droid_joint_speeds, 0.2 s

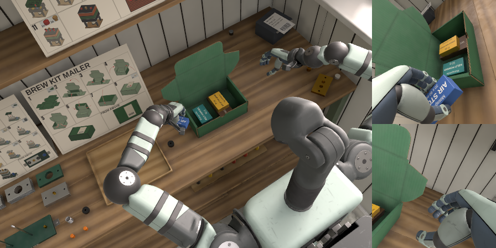R joints 132 80 61 118 47 7 -32, 518 -291 1029, 23 47 -85, 97 -20 15, 35, tips 12 16 104, 18 63 106, 4 63 105, -10 63 102. L joints 123 31 55 96 32 -16 -70, 549 78 976, 0 1 -100, -58 82 0, 28, tips 13 -19 104, 18 -60 105, 3 -60 105, -11 -60 102. Torso joints 697. Base. Camera -81 284 2030, 49 -18 -85, -53 -84 -13

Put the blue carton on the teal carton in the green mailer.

[0.00, 0.00, 0.00, 0.00, 0.00, 0.00, 0.00, 0.57, 0.000, 0.000, 0.000, 0.000, 0.000, 0.000, 0.000, 0.000, 0.000, 0.000, 0.000, 0.000, -0.16, -0.38, 0.00, -0.51, -0.24, -0.54, -0.48, 0.83, -0.002, 0.005, 0.005, -0.001, -0.005, 0.001, 0.000, 0.000, 0.000, 0.000, 0.000, 0.000, 0.000, 0.000, 0.000, 0.00]
